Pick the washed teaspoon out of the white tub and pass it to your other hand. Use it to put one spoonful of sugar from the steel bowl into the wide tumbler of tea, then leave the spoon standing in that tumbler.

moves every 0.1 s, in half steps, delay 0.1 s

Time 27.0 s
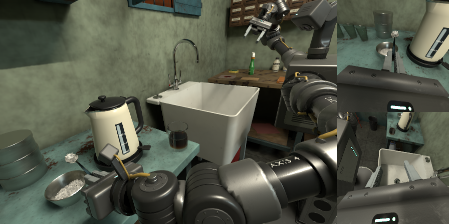C524 R610506486441561447420459543060e678505563 L452571318418525552556516581008e571540291

L565500541500506500500
L565500541500506500500
L566500539500506500500
L566500539
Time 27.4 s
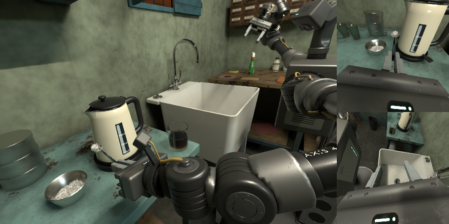C524 R610506486441561447420459543060e678505563 L465571327420525554559516579008e582535287

L566498539500504500500
L566500539500506500500
L566502539501506498500
L567500542501506498500e545492494
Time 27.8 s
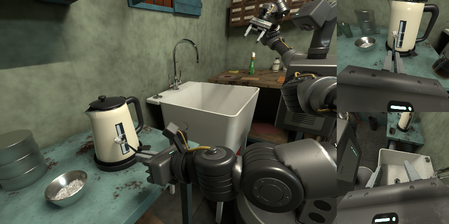C524 R610506486441561447420459543060e678505563 L479571334421525556561516578008e591531286

L565498541
L566500539500504500500
L566502539500506500500
L567500540500506500500
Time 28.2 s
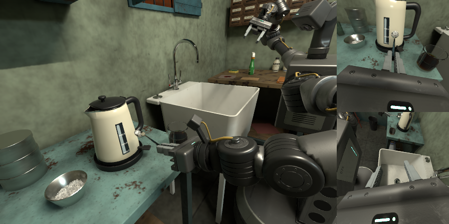C524 R610506486441561447420459543060e678505563 L492571343423526558563516576008e601528285

L566498539500506500500
L566500539
L565500541500504500500
L566500539500506500500
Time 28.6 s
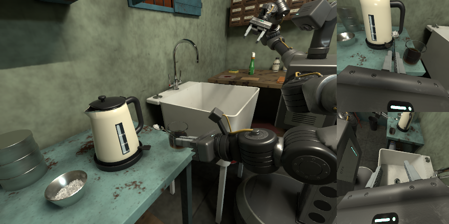C524 R610506486441561447420459543060e678505563 L504571350425526561565516574008e609526285

L566500539
L560500537500504500500
L548500529501504498500
L533500520
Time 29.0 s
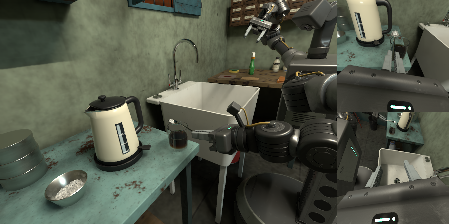C524 R610506486441561447420459543060e678505563 L519571358426526563567516572008e617525286

L517500510
hold
hold
hold
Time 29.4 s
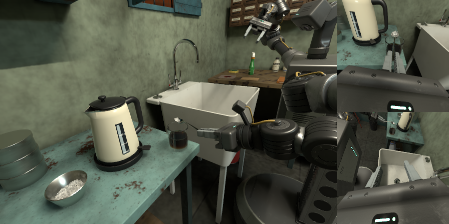C524 R610506486441561447420459543060e678505563 L522571360427526563568515572008e620524286

L491500491
L479500479499498502500
L464500464
L454500452500496500500
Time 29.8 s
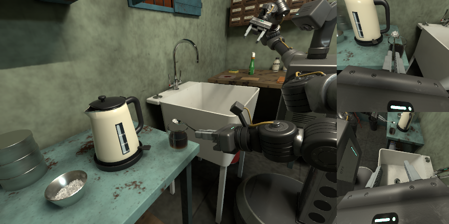C524 R610506486440561447420459543060e678505563 L519571358427526563568516572008e619524286

L446500444500494500500
L443498443500494500500
L442498440499494502500
L442500440499494502500
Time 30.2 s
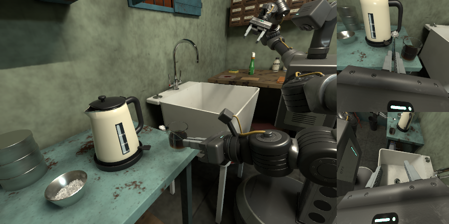C524 R610506486440561447420459543060e678505563 L508571346425526561565516574008e615525285

L441500442502492501500
L437500445502492501500
L438502449499494502500
L435502450499494502500
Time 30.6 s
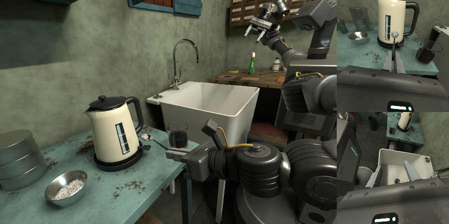C524 R610506486440561447420459543060e678505563 L495572334422525557562516577008e608527285

L435504455500494500500
L436504457500494500500
L436506462500494500500
L434506465500494500500
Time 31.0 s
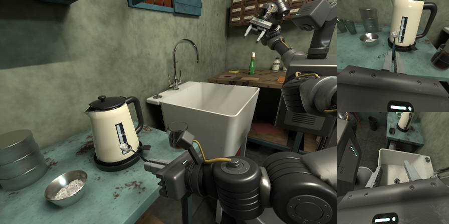C524 R610506486440561447420459543060e678505563 L482572325420525555559516579008e599530285

L432508471500494500500
L433508473498494499500
L432510475498492499500
L431510477
